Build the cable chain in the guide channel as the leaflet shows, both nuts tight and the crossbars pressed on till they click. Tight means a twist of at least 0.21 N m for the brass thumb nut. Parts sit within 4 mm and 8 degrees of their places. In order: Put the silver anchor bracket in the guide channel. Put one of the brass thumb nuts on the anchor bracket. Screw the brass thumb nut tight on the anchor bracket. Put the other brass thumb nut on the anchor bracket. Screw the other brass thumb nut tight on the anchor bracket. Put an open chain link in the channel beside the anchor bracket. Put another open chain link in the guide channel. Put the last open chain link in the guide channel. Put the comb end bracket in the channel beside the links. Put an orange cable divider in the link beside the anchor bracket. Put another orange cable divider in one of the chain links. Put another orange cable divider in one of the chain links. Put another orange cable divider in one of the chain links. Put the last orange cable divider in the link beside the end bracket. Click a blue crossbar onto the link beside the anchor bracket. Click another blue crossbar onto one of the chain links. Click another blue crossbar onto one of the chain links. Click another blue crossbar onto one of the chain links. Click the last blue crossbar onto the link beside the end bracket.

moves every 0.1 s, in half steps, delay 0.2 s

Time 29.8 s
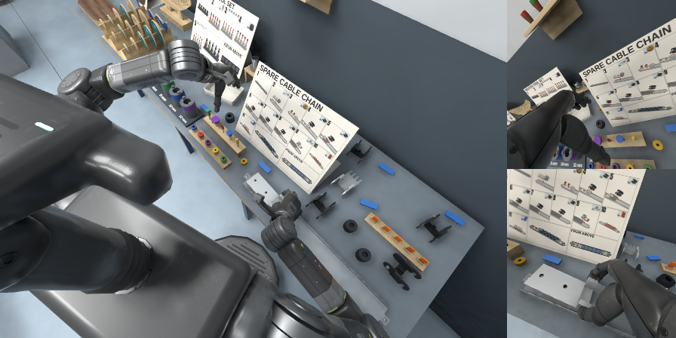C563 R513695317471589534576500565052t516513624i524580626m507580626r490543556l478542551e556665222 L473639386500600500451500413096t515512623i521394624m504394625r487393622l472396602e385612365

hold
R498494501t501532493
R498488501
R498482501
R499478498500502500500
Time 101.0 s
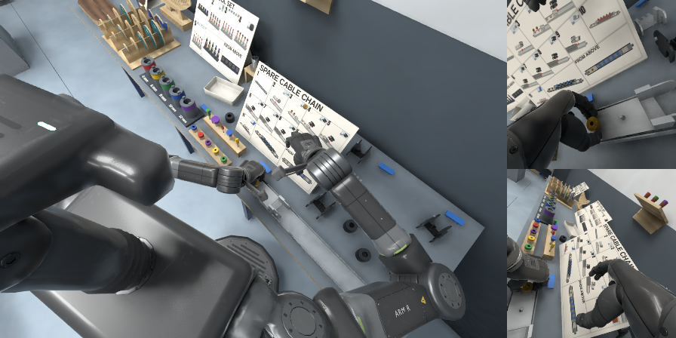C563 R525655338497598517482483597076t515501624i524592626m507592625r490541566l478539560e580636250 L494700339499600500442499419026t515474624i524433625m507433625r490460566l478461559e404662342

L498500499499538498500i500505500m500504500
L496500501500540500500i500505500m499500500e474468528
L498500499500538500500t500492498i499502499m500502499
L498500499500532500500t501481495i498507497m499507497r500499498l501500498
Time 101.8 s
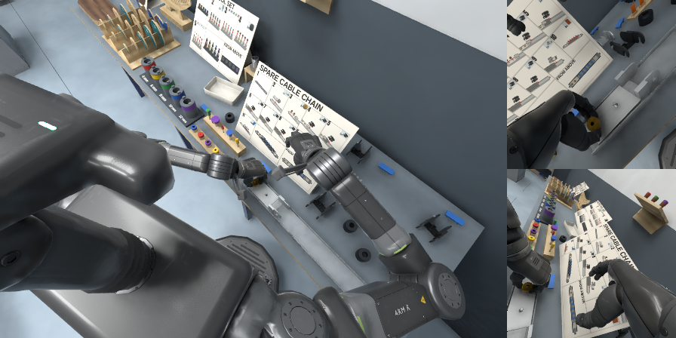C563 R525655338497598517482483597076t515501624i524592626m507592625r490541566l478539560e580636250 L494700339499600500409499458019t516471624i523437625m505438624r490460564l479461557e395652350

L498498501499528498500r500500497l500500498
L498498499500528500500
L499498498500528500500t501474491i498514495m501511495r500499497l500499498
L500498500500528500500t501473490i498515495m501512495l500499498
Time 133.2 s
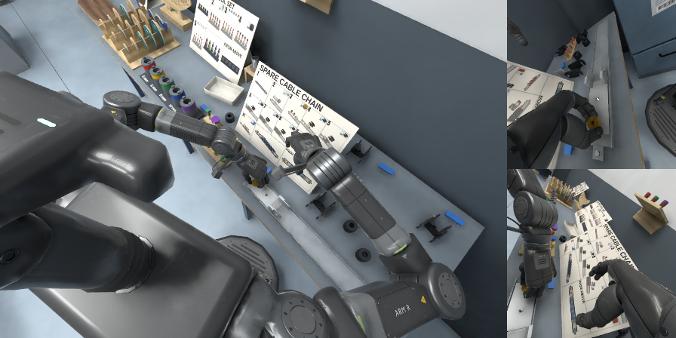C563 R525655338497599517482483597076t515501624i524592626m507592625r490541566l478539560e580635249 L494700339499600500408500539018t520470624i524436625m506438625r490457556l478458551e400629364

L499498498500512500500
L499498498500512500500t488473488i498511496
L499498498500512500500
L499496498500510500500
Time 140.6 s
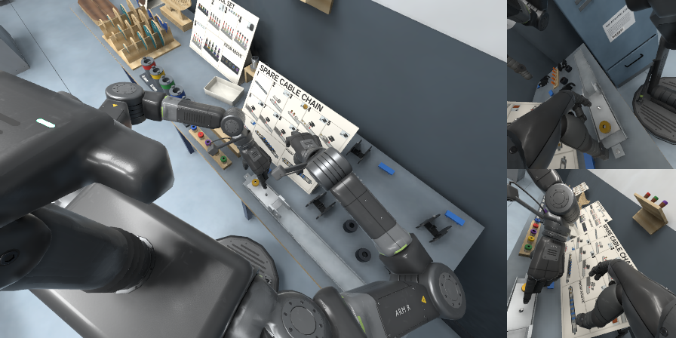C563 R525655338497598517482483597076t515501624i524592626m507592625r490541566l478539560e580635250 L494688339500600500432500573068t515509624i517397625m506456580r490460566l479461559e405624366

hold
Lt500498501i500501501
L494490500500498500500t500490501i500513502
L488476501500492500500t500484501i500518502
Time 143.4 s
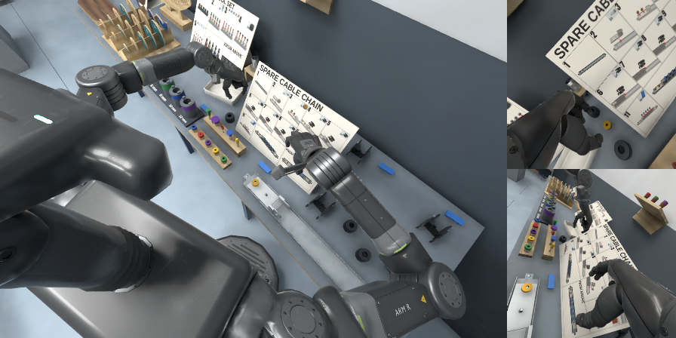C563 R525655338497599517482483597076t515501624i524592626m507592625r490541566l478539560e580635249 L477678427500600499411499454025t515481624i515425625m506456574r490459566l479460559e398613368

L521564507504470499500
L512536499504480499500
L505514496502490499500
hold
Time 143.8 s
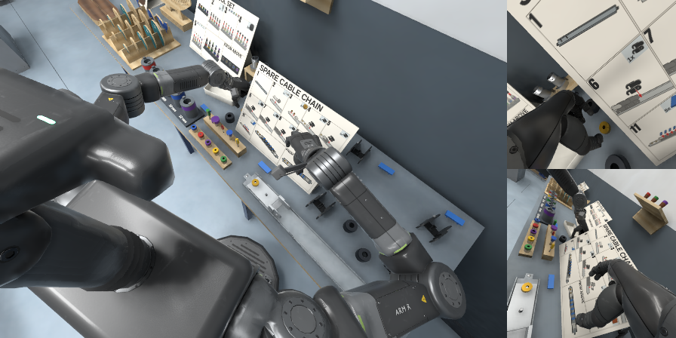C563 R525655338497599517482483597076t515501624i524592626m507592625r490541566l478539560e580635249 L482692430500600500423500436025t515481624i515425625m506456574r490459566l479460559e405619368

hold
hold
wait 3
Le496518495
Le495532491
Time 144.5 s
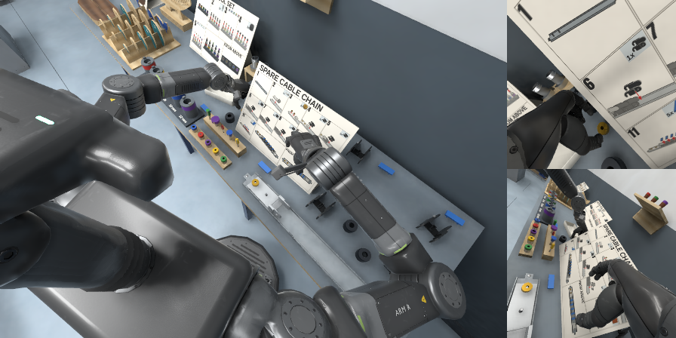C563 R525655338497599517482483597076t515501624i524592626m507592625r490541566l478539560e580635249 L482693430500600500424500435025t515481624i515425625m506456574r490459566l479460559e406619368

Le497538488
Le499536488
Le501536487
Le503536487
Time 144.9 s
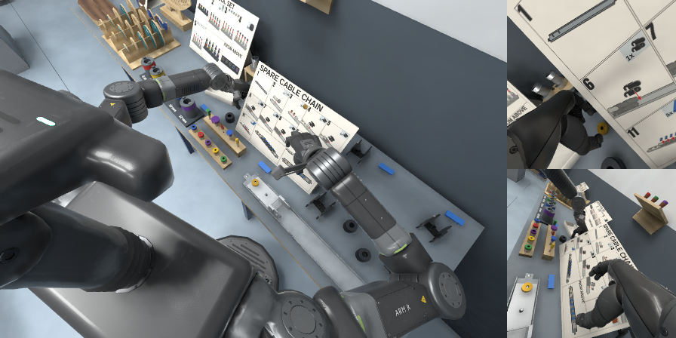C563 R525655338497598517482483597076t515501624i524592626m507592625r490541566l478539560e580635249 L482693430500600500424500435025t515481624i515425625m506456574r490459566l479460559e405626366

Le506536486
Le508536485
Le510534485
Le513532486
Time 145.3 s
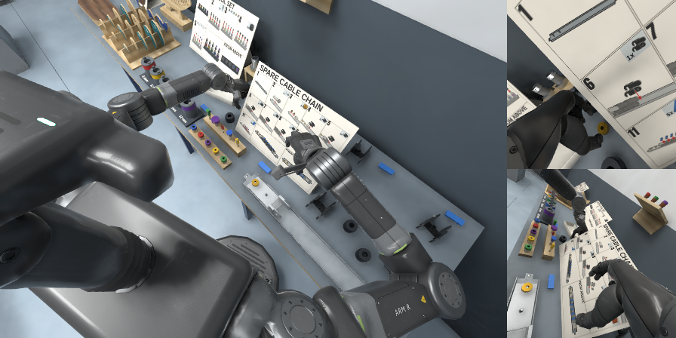C563 R525655338497599517482483597076t515501624i524592626m507592625r490541566l478539560e580635249 L482693429500600500424500435025t515481624i515425625m506456574r490459566l479460559e405632364

hold
hold
hold
L498508499
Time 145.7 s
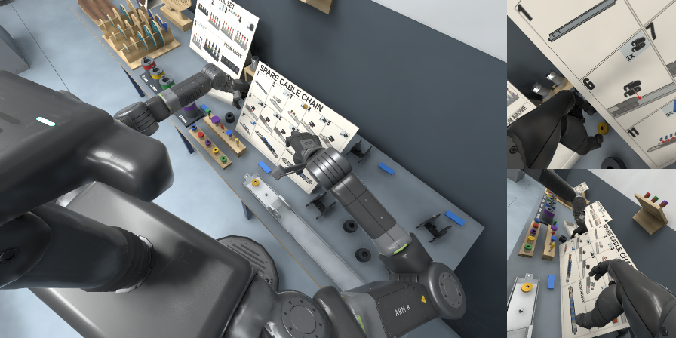C563 R525655338497599517482483597076t515501624i524592626m507592625r490541566l478539560e580635249 L482693429500600500424500435025t515481624i515425625m506456574r490459566l479460559e407637361

L497518497
L497530497
L499532498
L499530498
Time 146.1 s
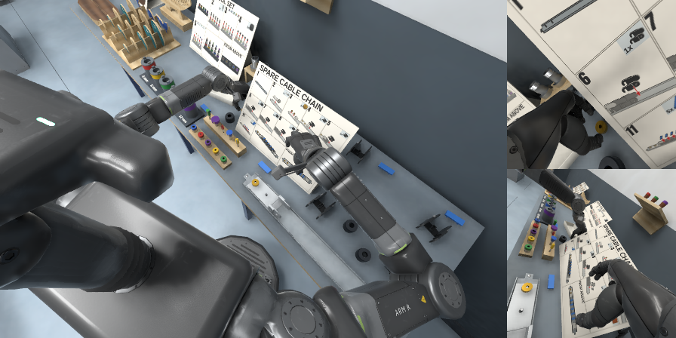C563 R525655338497599517482483597076t515501624i524592626m507592625r490541566l478539560e580635249 L481697429500600500424500435025t515481624i515425625m506456574r490459566l479460559e407639360

L499524498
L499518498
L499510498
hold
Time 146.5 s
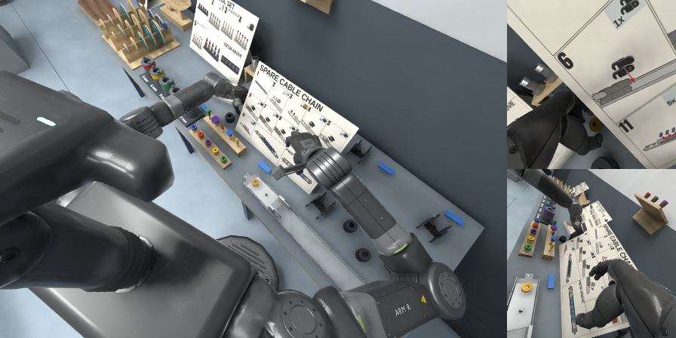C563 R525655338497599517482483597076t515501624i524592626m507592625r490541566l478539560e580635249 L481703429500600500424500435025t515481624i515425625m506456574r490459566l479460559e409641359

hold
L499498498
hold
Lt500498500i500502500
Lt500496500i500504500
Li500504500
Lt500497500i500504500
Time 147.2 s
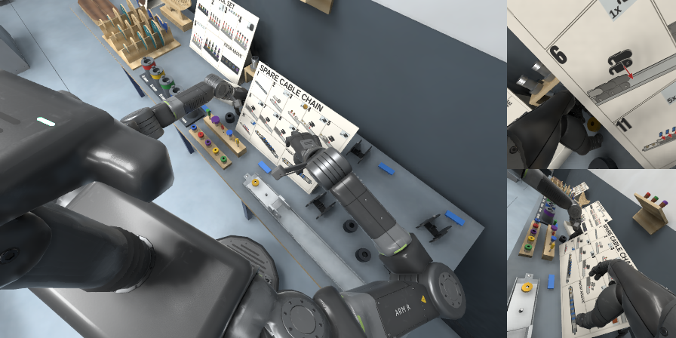C563 R525655338497599517482483597076t515501624i524592626m507592625r490541566l478539560e580635249 L481703430500600500424500435022t515479624i515427625m506456574r490459566l479460559e410641359

Lt500497500i500504500
Lt500497501i500504500
Li500504500
Lt500497500i500504500
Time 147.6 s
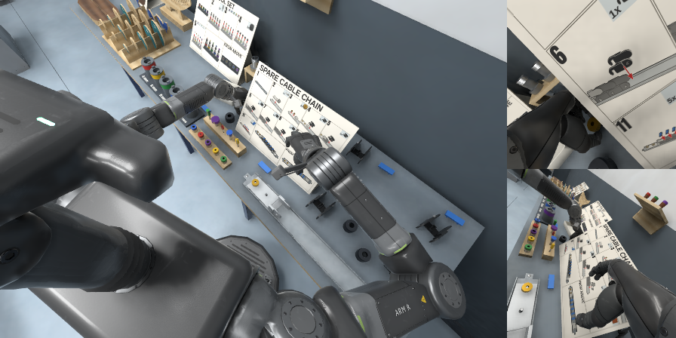C563 R525655338497599517482483597076t515501624i524592626m507592625r490541566l478539560e580635249 L481703430500600500424500435016t515475624i515432625m506456574r490459566l479460559e410641359

Lt500495500i500505500
Lt500495500i500505500
Lt500497499i500503499
Lt500492497i501508497m500500498r500500498l500500499
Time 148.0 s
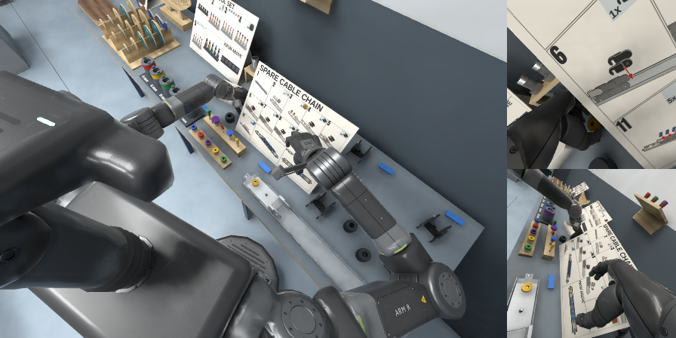C563 R525655338497599517482483597076t515501624i524592626m507592625r490541566l478539560e580635249 L481703430500600500424500435012t515473625i515435626m506456574r490459566l479460559e410641359

Lt501487496i502513496m500500497r500500497l500500497
Lt501486496i502513496m500500497
Li502513496m500500497r500500497l501499498
Lt501486496m500500497r500500497l501499498
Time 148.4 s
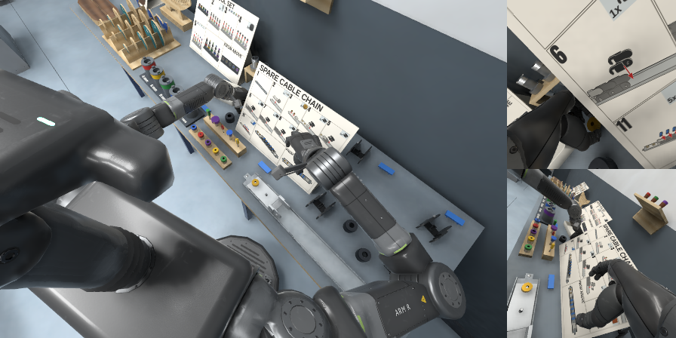C563 R525655338497599517482483597076t515501624i524592626m507592625r490541566l478539560e580635249 L481703430500600500424500435011t515472624i516436625m506456571r490459563l479460557e410641359

Lm500500497l501499498
Lm500500497r500500497l500500498
hold
Lm500500497r500499497l500500498
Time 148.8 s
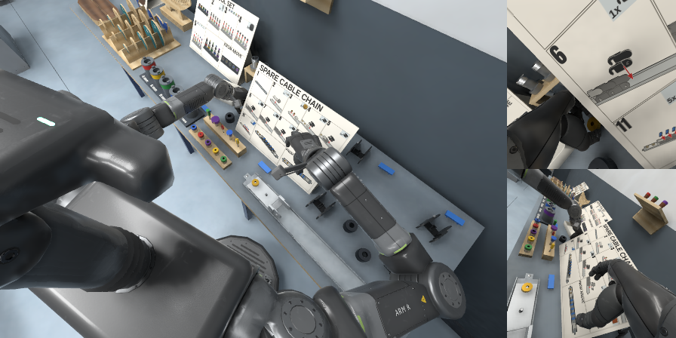C563 R525655338497599517482483597076t515501624i524592626m507592625r490541566l478539560e580635249 L481703430500600500424500435011t515472624i516436625m506456567r490459560l479459554e410641359

hold
Lm500500497l500499498
L499496496m500499498r499499498
hold
L499496498
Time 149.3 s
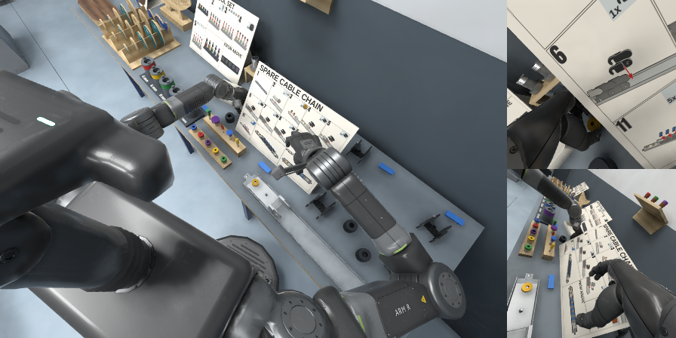C563 R525655338497599517482483597076t515501624i524592626m507592625r490541566l478539560e580635249 L481703430500600500424500435011t515472624i516436625m506456564r491459557l479459552e409641359

hold
hold
R499486498 L499486498
R499470498 L497470497
R497444497 L492442494501500498500
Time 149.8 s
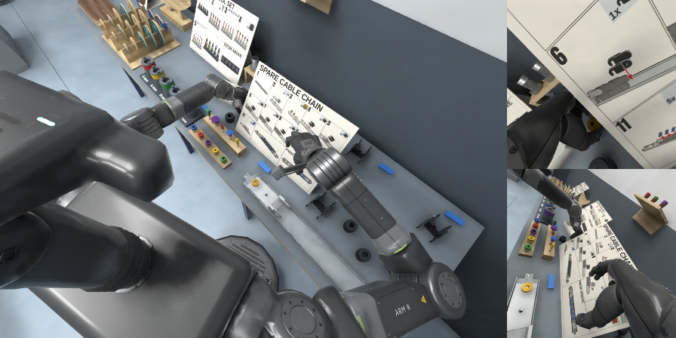C563 R525655338497599517482483597076t515501624i524592626m507592625r490541566l478539560e580635250 L481703429500600500424500435011t515472624i516436625m506455563r490458556l478458551e409641359

R495424497 L484420486503500495500
R495410497 L474406474508500492500
R496408495 L470408458513500486500
R497416497 L475414438516500481500
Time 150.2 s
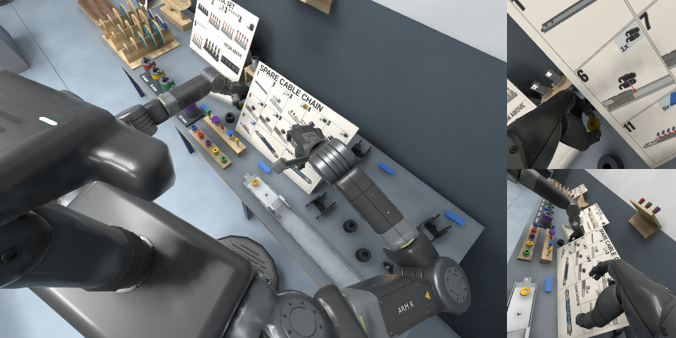C563 R525642338497598517482483597076t515501624i524592626m507592625r490541566l478539560e581629255 L479690428502600502424503435011t515472624i516436625m506455563r490458556l478458551e398638360

R497430497 L487424421518500476500
R499452496 L506446407518500476500
R501474498 L522470399516500481500t502487497r500499500
R501490498 L538494396509500487500
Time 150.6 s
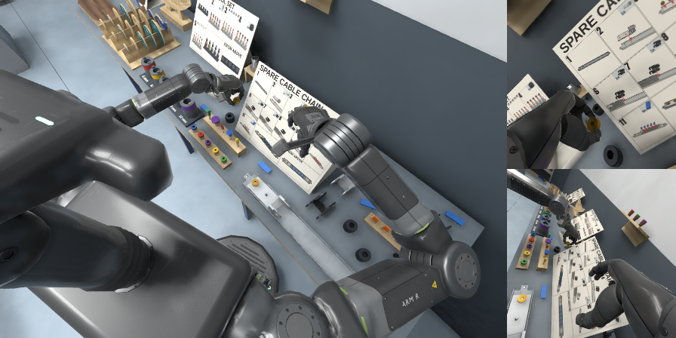C563 R524626338498598517482483597076t515501624i524592626m507592625r490541566l478539560e582621261 L476673415516598515426522436011t515472624i516436625m506455563r490458556l478458551e380639354

L545508400506500490500
L550518401
L548522402500502500500e530544481
R499498498 L548526402497502505500e539540485
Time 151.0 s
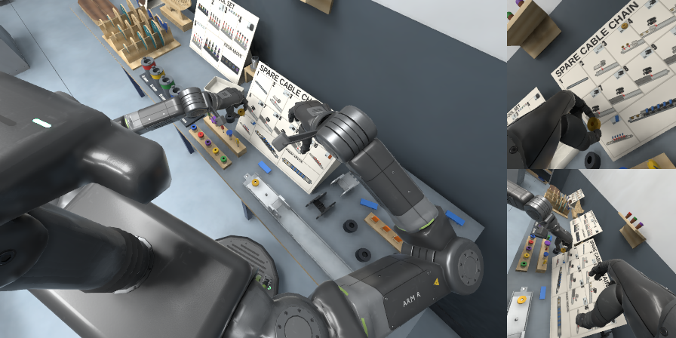C563 R524624338497599517482483597076t515501624i524592626m507592625r490541566l478539560e582621262 L484673395525594522429533438011t516472624i516436625m506455563r490457556l478458551e380647348

L544528405496500507500
L544528405492500508500
L542530403490500509500
L539528400489500511500
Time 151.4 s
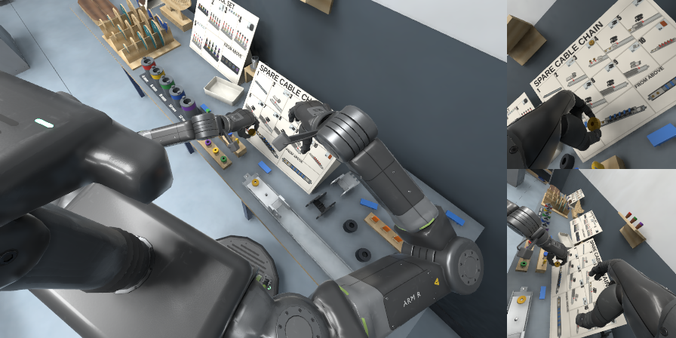C563 R524624338497599517482483597076t515501624i524592626m507592625r490541566l478539560e581620262 L493679375522596519428529438011t516472624i516436625m506455563r490457556l478458551e389656344

L533528402489500513500
L528526399488502516500
L524524398488502516500
L517522396486500516500e559526471
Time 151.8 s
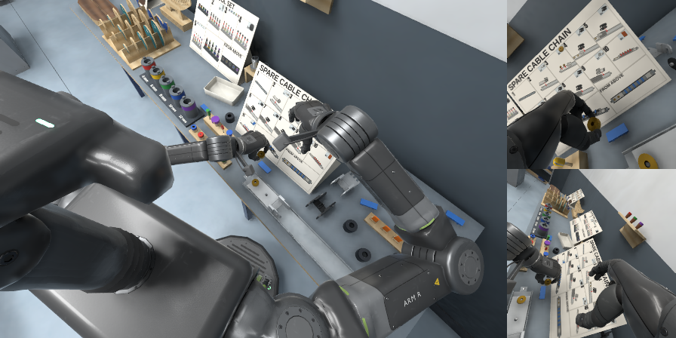C563 R524624338497599517482483597076t515501624i524592626m507592625r490541566l478539560e581621262 L501685354514598512426518436011t516472624i516436625m506455563r490457556l478458551e401664338

L511520397486500516500e554522471
L504516418489500513500e538518473
L499516442494500508500e520514476
L495518468
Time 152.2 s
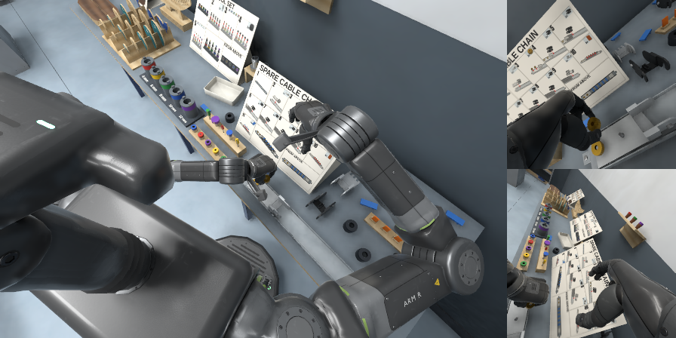C563 R524624338497599517482483597076t515501624i524592626m507592625r490541566l478539560e581621262 L504690335504600503424505435011t516472624i516436625m506455563r490457556l478458551e410668334

L495516489498500501500
hold
hold
L500498500
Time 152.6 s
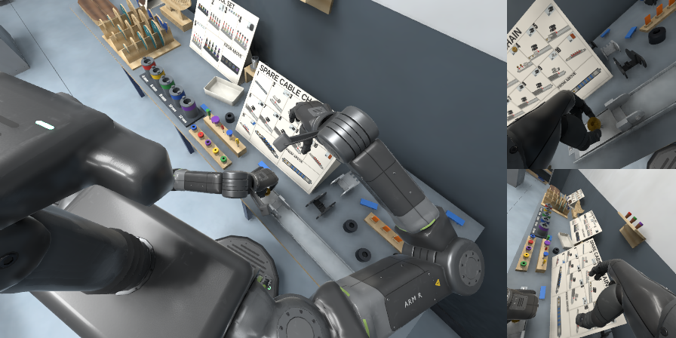C563 R524624338497598517482483597076t515501624i524592626m507592625r490541566l478539560e581620262 L504694327500600500424500435011t516472624i516436625m506455563r490457556l478458551e412671330

hold
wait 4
R496498501 L498498501
hold
L496498501
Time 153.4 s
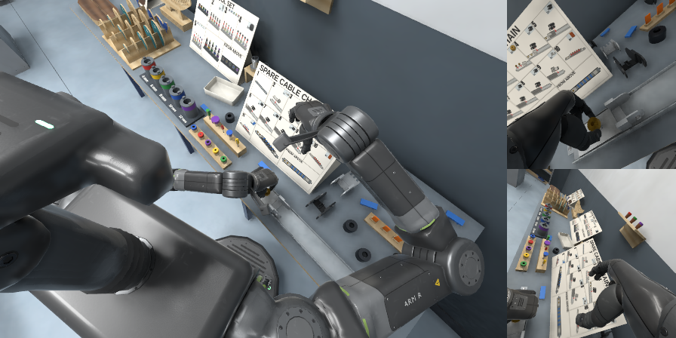C563 R524624338497598517482483597076t515501624i524592626m507592625r490541566l478539560e581620262 L504694327500600500424500435011t516472624i516436625m506455563r490457556l478458551e412671330

hold
hold
hold
L498502499
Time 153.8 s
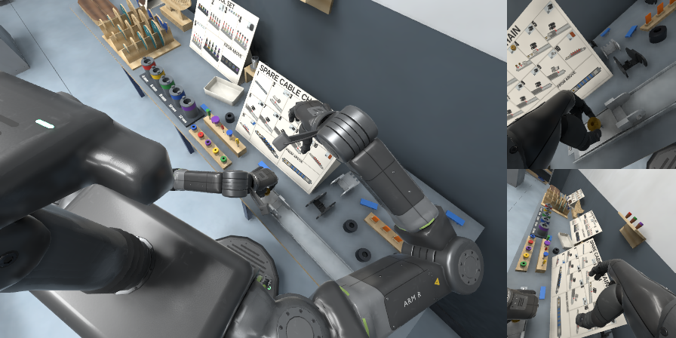C563 R524624338497598517482483597076t515501624i524592626m507592625r490541566l478539560e581620262 L504694327500600500424500435011t516472624i516436625m506455563r490457556l478458551e412671330

L498506501
L498508501
L496508501
L496510501502500499500
L498510501
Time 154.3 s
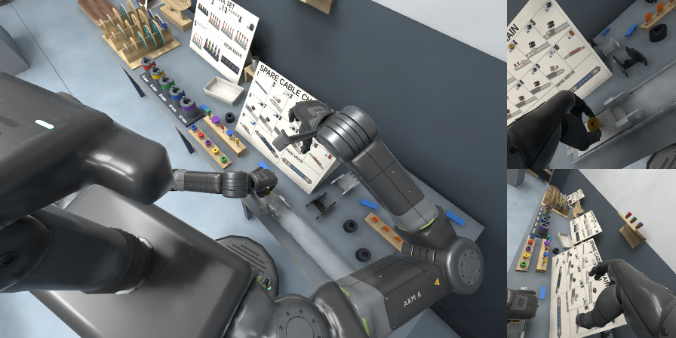C563 R524624338497598517482483597076t515501624i524592626m507592625r490541566l478539560e581620262 L504696327500600500424500435011t516472624i516436625m506455563r490457556l478458551e411671329

L498510499
L498510499
L498510499
L498510499
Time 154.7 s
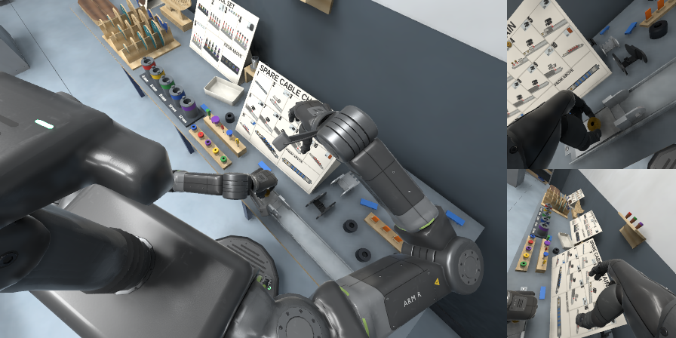C563 R524624338497598517482483597076t515501624i524592626m507592625r490541566l478539560e581620262 L504698327500600501424501435011t516472624i516436625m506455563r490457556l478458551e410671329

L498510499
L498496501
hold
hold
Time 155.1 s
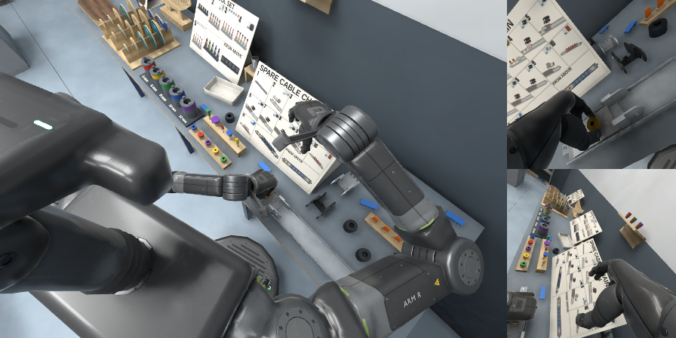C563 R524624338497598517482483597076t515501624i524592626m507592625r490541566l478539560e581620262 L504699327501600501424501435011t516472624i516436625m506455563r490457556l478458551e410671328

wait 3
L498496499t501492498i500507498
Lt500499500i500501500
Lt500501500i500499500
Lt500502500i501499500
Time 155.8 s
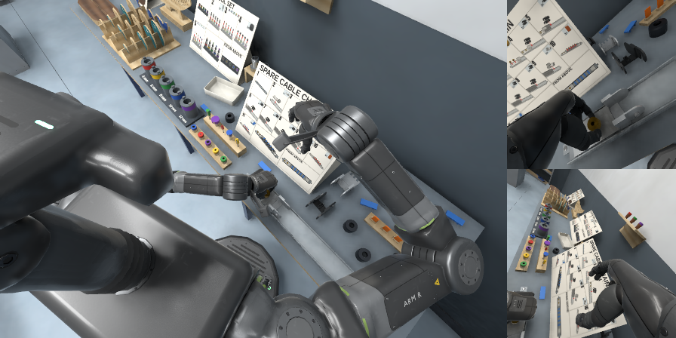C563 R524624338497598517482483597076t515501624i524592626m507592625r490541566l478539560e581620262 L504699327500600501424501435013t516473624i516434625m506455563r490457556l478458551e410671328

Lt500502500i500498500
Lt500503500i500498500
Lt500506500i500494500m500501504r500502502l500501502
Li500495500m500500506r500501504l500501503
Li499496500m500500506r500501503
Lt499501500m500500506r500501506l501503503
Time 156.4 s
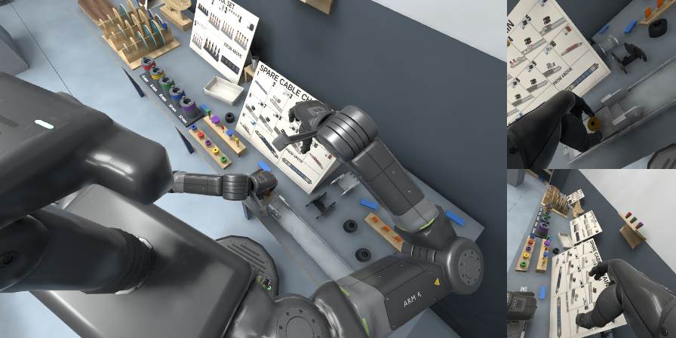C563 R524624338497598517482483597076t515501624i524592626m507592625r490541566l478539560e581620262 L504698327500600501424501435018t516477624i516431625m506455564r490458557l478459552e410671328

L493498498m500501505l501502503
L485496492m500500502r500500504l501501503
L485496481498500501500m500500502r500500502
L496496470r500500502l500500502
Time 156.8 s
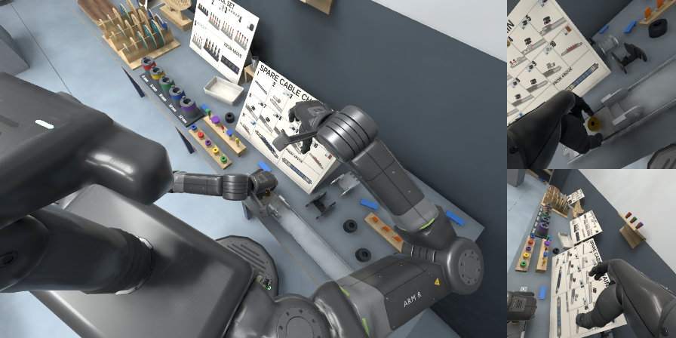C563 R524624338497598517482483597076t515501624i524592626m507592625r490541566l478539560e581620262 L503698327500600501424501435023t515480624i515427625m506456573r490460564l479462557e409671328

L500498461
L493500458500500500500
L481500468i501507499l500499501
L469500484i501508499
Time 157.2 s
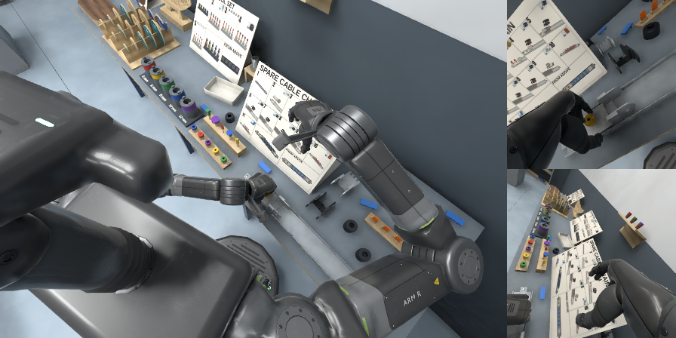C563 R524624338497599517482483597076t515501624i524592626m507592625r490541566l478539560e581620262 L502698321500600500424500435026t515480624i514421626m506456574r490460566l479462559e410673325

L464500504i500505499
L465498522i500501500
L476498534i499498501
L490500540i499496501
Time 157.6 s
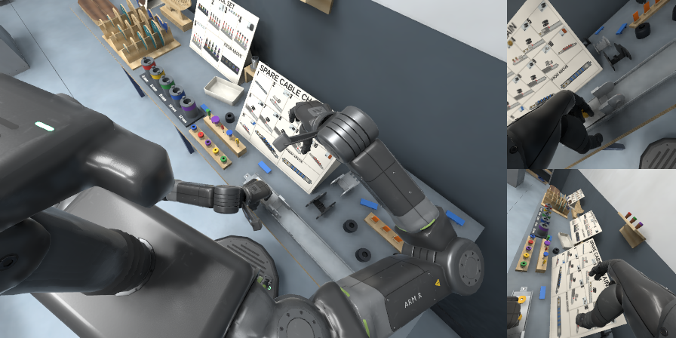C563 R524624338497598517482483597076t515501624i524592626m507592625r490541566l478539560e581620262 L497698319500600500424500435021t515480624i516431624m506456574r490460566l478461560e404673325

L504500538i498494501e500488523
L518500528i498492501
L528500513i499491501
L534500495i500492501
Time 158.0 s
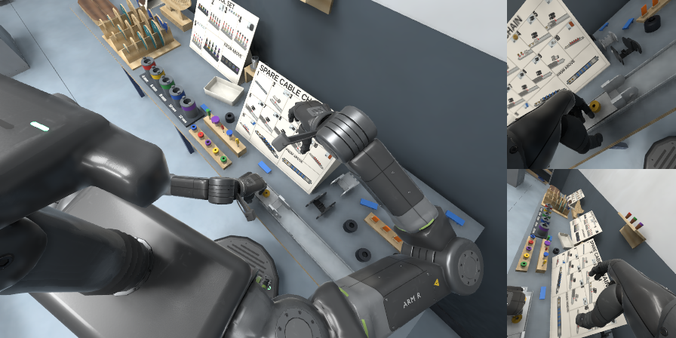C563 R524624338497598517482483597076t515501624i524592626m507592625r490541566l478539560e581621262 L495698326500600500424500435021t515480624i515432625m506456574r490460566l478461560e403671329

L533498478i500495500
L524498466i501499500
L510498460i501502500
L494498462i501504500
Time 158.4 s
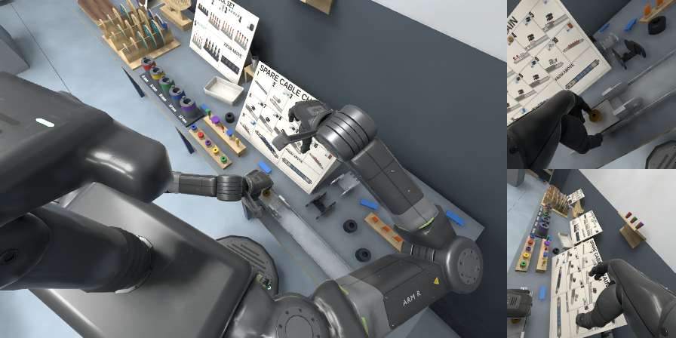C563 R524624338497599517482483597076t515501624i524592626m507592625r490541566l478539560e581621262 L501698325500600500424500434026t515480624i514420626m506456574r490460566l478461560e409672327

L480498472i501507500
L470498488i500506500
L466500505i500505499
L467500524i500503499
